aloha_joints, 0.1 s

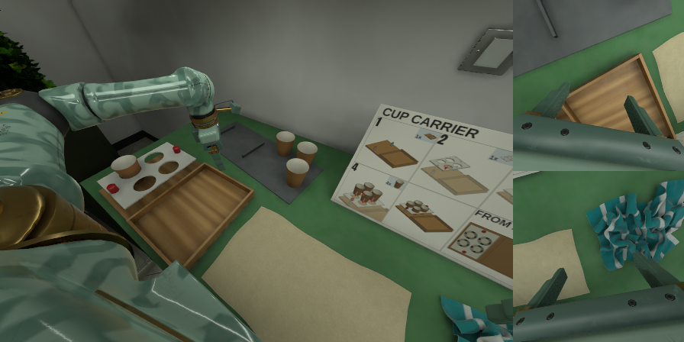R joints 85 67 -60 132 145 -133 113, 380 -283 176, 0 0 -100, 0 -100 0, 110. L joints 102 80 -89 117 122 -100 24, 444 373 133, 11 -10 -99, -69 -72 0, 90. Torso joints 254. Base. Head 34 46. Camera 169 46 489, 57 39 -72, 56 -83 0
[1.772, 1.394, -1.548, 2.042, 2.134, -1.744, 0.421, 0.82, 1.486, 1.174, -1.046, 2.309, 2.527, -2.328, 1.979, 1.00, 0.254, 0.000, 0.000, 0.000, 0.600, 0.801]

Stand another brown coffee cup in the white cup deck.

[1.802, 1.176, -1.594, 1.967, 2.101, -1.707, 0.557, 0.82, 1.478, 1.173, -1.045, 2.306, 2.520, -2.324, 1.973, 1.00, 0.255, 0.000, 0.000, 0.000, 0.600, 0.801]
